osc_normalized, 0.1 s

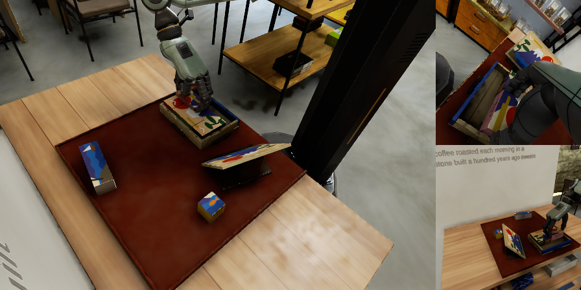R 515 56 75, 1 1 -100, -45 89 0, 82, tips 19 5 149, 31 105 150, 8 106 150, -14 52 68. Base. Camera 667 674 591, -26 -61 -75, -96 28 10

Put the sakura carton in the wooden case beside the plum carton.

[0.000, 0.000, 0.000, 0.000, 0.000, 0.000, -0.41, 0.001, -0.026, 0.000, 0.000, 0.020, 0.001, 0.000, 0.012, 0.000, 0.000, 0.000, 0.000, 0.000, 0.000, 0.000]
